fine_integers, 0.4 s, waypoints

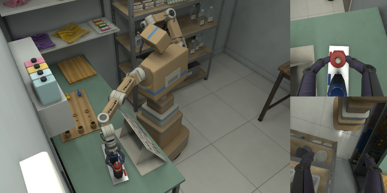R 314 -146 238, 0 0 -100, 0 100 0, 126, tips 0 -74 146, 0 74 147. L -317 788 123, -38 15 -91, 37 93 0, 34, tips 0 24 146, 0 -26 146. Base. Camera -976 1237 1400, 50 -53 -68, -73 -68 -1
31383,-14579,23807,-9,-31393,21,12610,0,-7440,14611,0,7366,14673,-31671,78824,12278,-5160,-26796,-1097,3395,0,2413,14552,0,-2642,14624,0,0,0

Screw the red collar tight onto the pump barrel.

31350,-14603,23818,-8,-31387,31,12610,0,-7436,14613,0,7360,14675,-31759,78463,12308,-11076,-25152,-2326,1895,0,125,13637,0,795,13097,7,4,0
